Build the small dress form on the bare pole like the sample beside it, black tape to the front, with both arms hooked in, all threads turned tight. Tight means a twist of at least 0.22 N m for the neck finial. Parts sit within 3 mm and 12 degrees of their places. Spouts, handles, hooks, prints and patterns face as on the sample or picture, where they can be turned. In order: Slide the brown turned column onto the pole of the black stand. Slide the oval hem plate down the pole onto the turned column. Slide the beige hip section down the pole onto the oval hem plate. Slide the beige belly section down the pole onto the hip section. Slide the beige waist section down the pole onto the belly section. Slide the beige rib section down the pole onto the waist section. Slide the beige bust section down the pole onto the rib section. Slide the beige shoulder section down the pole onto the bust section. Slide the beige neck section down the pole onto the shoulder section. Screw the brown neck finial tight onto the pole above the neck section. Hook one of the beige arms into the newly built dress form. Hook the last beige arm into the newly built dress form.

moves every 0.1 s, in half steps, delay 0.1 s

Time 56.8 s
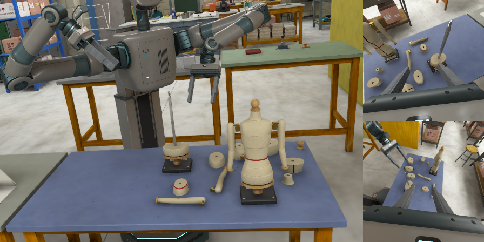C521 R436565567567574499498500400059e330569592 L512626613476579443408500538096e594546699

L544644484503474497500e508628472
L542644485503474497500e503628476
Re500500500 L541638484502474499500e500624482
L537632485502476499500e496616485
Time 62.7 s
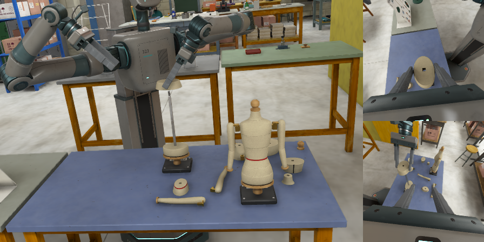C521 R435565567567574499498500400059e330569592 L477596600441581507511500599072e568549663

L500498503
hold
L501500502
L500504503
L498510504500502500500
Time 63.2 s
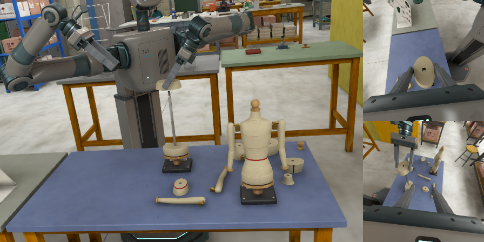C521 R435565567567574499498500400059e330569592 L477596600441581506511500599072e567549663

L500512506
L500514506
L501514504
L500514503499500498500
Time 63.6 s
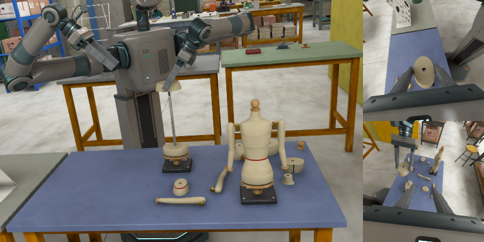C521 R435565567567574499498500400059e330569592 L476598600441581507511500599072e568550663

L500512503
L500508503
hold
hold
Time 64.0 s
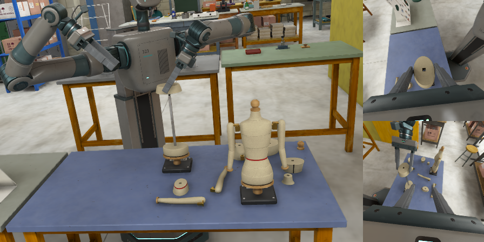C521 R435565567567574499498500400059e330569592 L476601600442581507511500599072e568551663

hold
L501500504
L501510504
L501522504
L500534503
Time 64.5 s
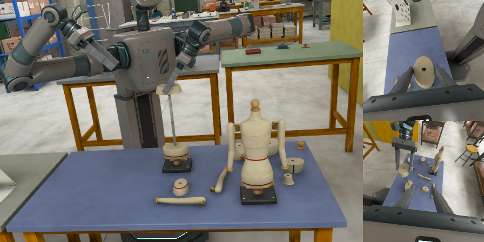C521 R435565567567574499498500400059e330569592 L476601600442581507511500599072e568552663

L500544503
L500562503
L500582503
L503608503e502560490
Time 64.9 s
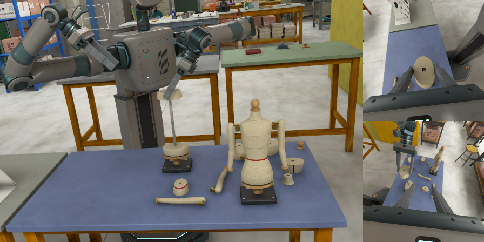C521 R435565567567574499498500400059e330569592 L476608600442581507512500599072e568556662

L501630502e502574490
L500644503e499582490
L500650503e497590490
L500650503e492592491
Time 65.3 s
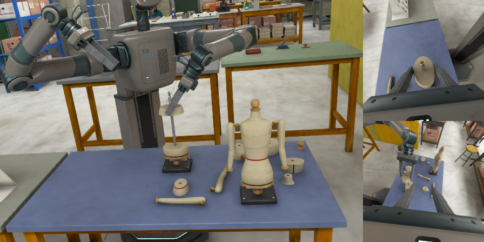C521 R435565567567574499498500400059e330569592 L476627600442581507511500599072e569566661

L500644503e491590492
Re502500499 L500628503e489582496
L500610503e488570495
L500582503
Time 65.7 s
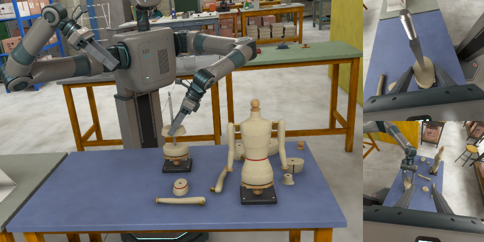C521 R435565567567574499498500400059e330569592 L476650600442581507511500599072e569580660

L500558503
L500532503
hold
L501504504
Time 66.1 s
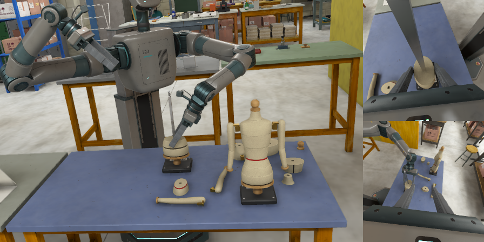C521 R435565567567574499498500400059e330569592 L476662600442581507512500599072e567587660

hold
hold
L501498502
R503500503 L501498502500500500521
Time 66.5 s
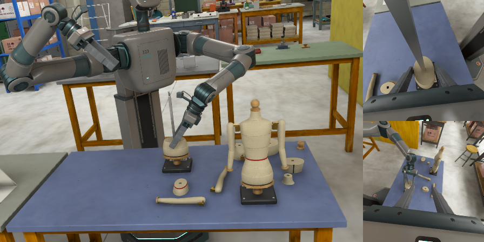C521 R435565567567574499498500400059e330569592 L476662600442581507511500599072e568588660

R508518501
R519540497 L503494503
R532572494500502500500 L514480501
R542596491500502503500 L534460500
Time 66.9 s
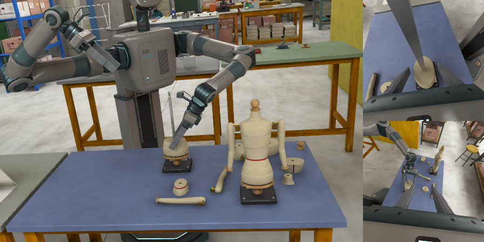C521 R437569566567574499498500400059e330570592 L477662600442581507511500599093e568588660

R552616490500504503500 L563434507
R555626488500504503500 L589414519500496500500
R558630488500506503500 L610402541501486502500
R558632488498506504540 L621396560500474503500e604432608
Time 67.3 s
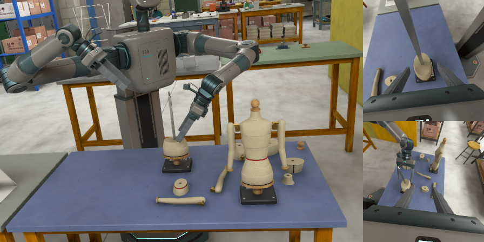C521 R445587564566575498496500400059e329571593 L486652601442581506510500599093e573583664

R558632488500504506540 L624402579500462503500e614428642
R557632486500504506540 L623408593500452506500e613432666
R557632486500504506523 L622416604501446504500
R555634485498506504500 L621422610501444504500
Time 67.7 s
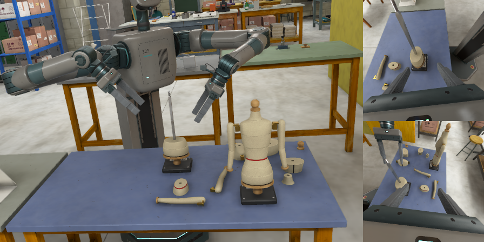C521 R454608561564577496494500400099e332574590 L506637612441580493489501599093e590572684

R557634486500506503500 L619426614501444504500
R557634486500506503500e550540460 L618426615500444506500e557458711
R557632486500506503500 L619428617500444506500e541464719
R557632486498506504500 L621428615498446504500e522470719
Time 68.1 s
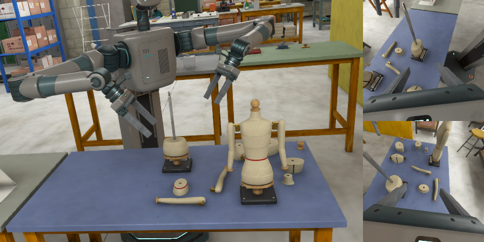C521 R463630558562578495491501400112e338580585 L525626629444579474459500591093e603563716

R557632486500506506500 L621428615498446504500
R555632485 L622428617498444504500
R552628487500504506500 L623428616498444504500
R548622489498504504500 L625428617498444504500
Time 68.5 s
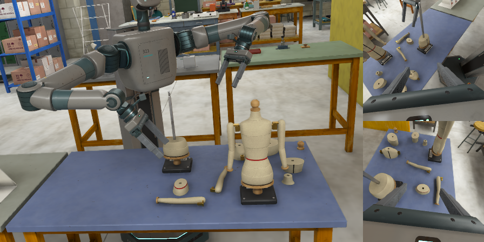C521 R472651556560580493488501401112e348588578 L544614647453577457433500575093e606560752

R540606492 L625428617498444501500
R533590493498504501500 L626428619498444501500
R525568495 L625428617498444501500
R516548497 L625430617497446503500
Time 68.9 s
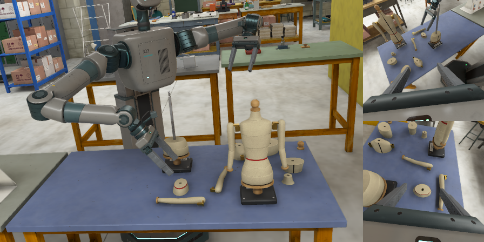C521 R479668554558581492487500401112e356597575 L564603665467576443414500551093e598564784

R507528499 L618434610498450501500
R503512500500500500500 L608440603498458501500
L592448587500468500500
R500500500 L575456573500480500500
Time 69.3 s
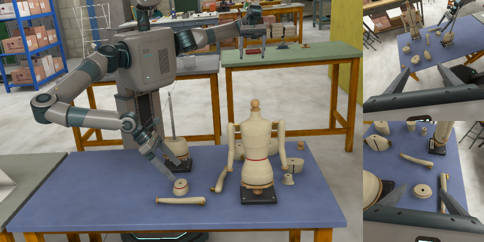C521 R480673554558581492486500401112e359600575 L582593682482574435404500527093e588572804

L556466555
L538476539
L522484523500498500500
hold
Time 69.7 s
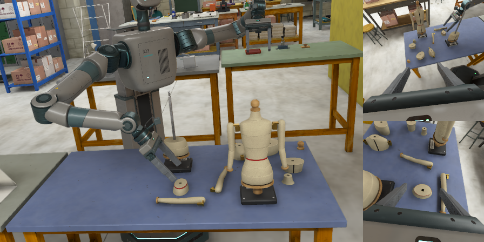C521 R481673554558581492486500401112e359601574 L591588691486574434402500520093e583575810

hold
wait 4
R497498500 L496498501
R496498498 L496498498
hold
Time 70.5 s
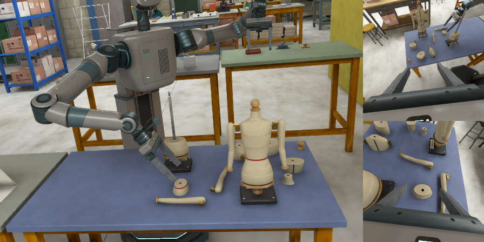C521 R480673554558581492486500401112e359601574 L592587692486574434402500520093e583575810

hold
hold
hold
R503514500
R507530499e515510496
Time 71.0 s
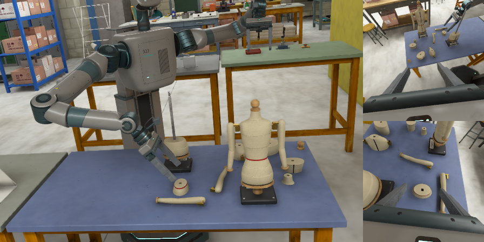C521 R480673553558581492486500401112e359600575 L592587691486574434402500520093e583575810

R513550500
R516560500
R516562500
R514560501
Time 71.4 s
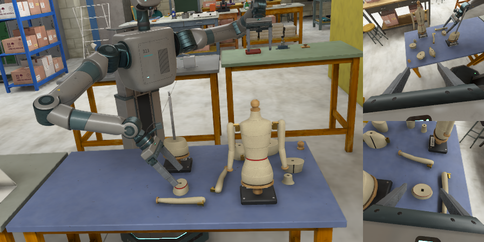C521 R482679553558581492486500401112e362603574 L592587691486574434402500520093e583575810

R513550500
R510538499
R506524500
hold
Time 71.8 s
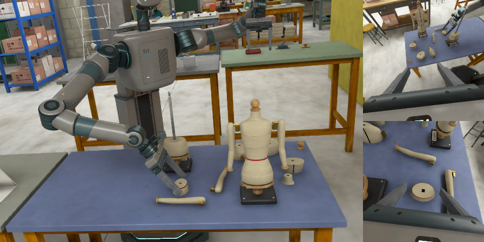C521 R484688553558581492486500401112e365608574 L592587691486574434402500520093e583575810

hold
R498500501500500500464
hold
hold
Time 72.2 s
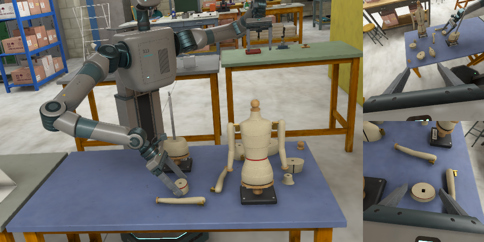C521 R485689553558581492486500401091e366609574 L592587692486574434402500520093e583575810

R498498501
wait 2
R498476501
R498448501
R500406503500496500500
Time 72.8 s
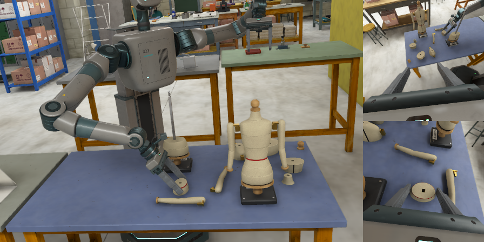C521 R485688553558581492486500401087e366608574 L592587691486574434402500520093e583575810

R499374508500488500500e485442489
R499350517500468500500e486428486 L497498503e503504495
R499336527500448500500
R497330537500430500500
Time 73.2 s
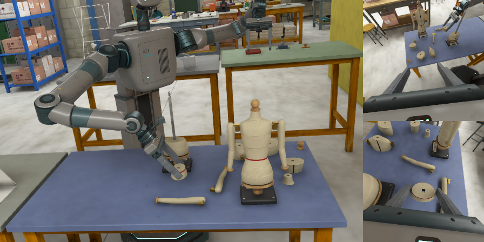C521 R485669554559581497495500400087e363601573 L592587692486574434402500520093e583575810

R496328542502420499500
R495326546502414499500
R493326550502412499500
R491326552502412499500
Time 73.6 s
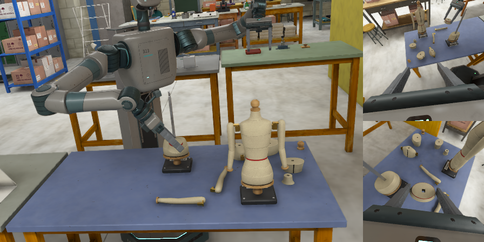C521 R484643560555581520535500406087e365591570 L592587692486574434402500520093e583575810

R490328553502412499500
R488330560502412499500e594440466
R485336570500412500500
R484348587500414500500
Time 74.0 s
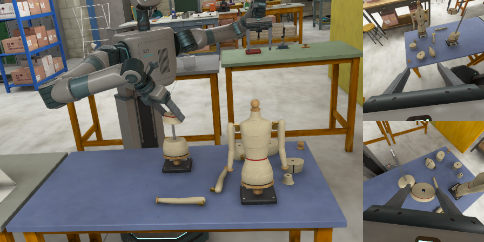C521 R483617568540581543574500433087e375584565 L592587691486574434402500520093e583575810

R484368602501416502500
R483402616501424502500
R484436624501432502500
R486470617501450502500
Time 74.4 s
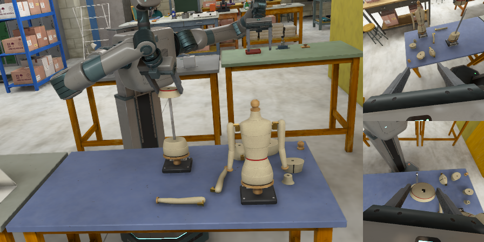C521 R481597584517581556596500470087e390575561 L592587692486574434402500520093e583576810

R488490601502468499500
R492504577502484499500
R492506556502492499500
R494504534
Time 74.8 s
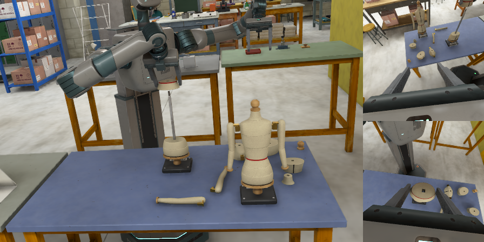C521 R480595599507581558599500488087e396574561 L592588692486574434402500520093e583576810

hold
hold
hold
hold
R497500500
